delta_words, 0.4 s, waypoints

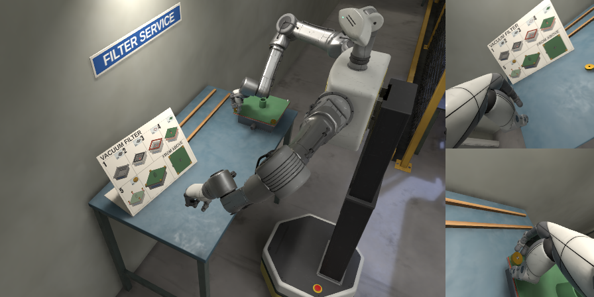R 78 1148 1562, 0 100 0, -33 0 95, 32, tips 15 26 134, 25 75 135, 7 75 136, -11 43 70. L -87 1076 846, 0 100 0, 88 0 -47, 9, tips 16 -33 134, 16 -69 135, 7 -47 80, -11 -44 71. Base. Camera 1250, 0 68 74, 100 0 0

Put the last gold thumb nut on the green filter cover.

R left 6 up 30 near 20 ccw 7 open 6t500496500i500504500m500504500r500500501 L right 0 close 1t500500500i500499500m500500500r500499500 B500500500
